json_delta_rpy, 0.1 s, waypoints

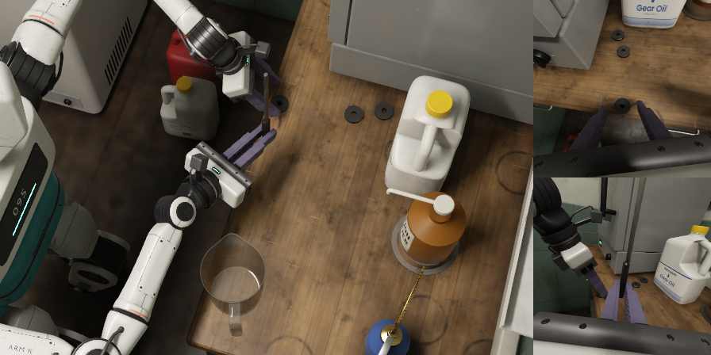R 483 321 130, 39 88 -26, 92 -40 0, 11. L 458 446 41, 45 13 -88, 28 -96 0, 64. Camera 716 -372 1702, -12 36 -93, 95 30 -1

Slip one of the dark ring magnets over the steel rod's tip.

{"right": {"position": {"x": 0.2, "y": -0.1, "z": 0.2}, "rotation": {"roll": 0.1, "pitch": 0.1, "yaw": -0.1}, "grip": 0.01}, "left": {"position": {"x": 9.7, "y": 4.1, "z": -16.3}}}
